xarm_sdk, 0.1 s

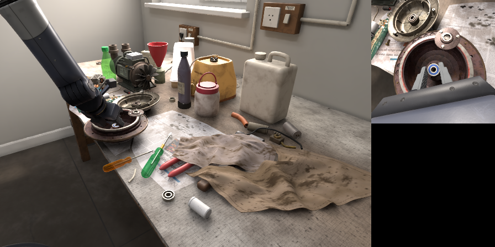R 569 29 53, 49 39 -78, 62 -79 0, 31. Base. Camera 348 -702 461, 50 71 -49, 82 -58 0
arm.set_servo_cartesian([568.9, 28.6, 53.2, -179.8, -38.6, 37.9])
arm.set_gripper_position(238)
base.move(0.0, 0.0, 0.0)

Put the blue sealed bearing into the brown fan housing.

arm.set_servo_cartesian([569.6, 27.9, 49.5, -179.9, -38.5, 37.9])
arm.set_gripper_position(201)
base.move(-0.3, 0.0, 0.0)
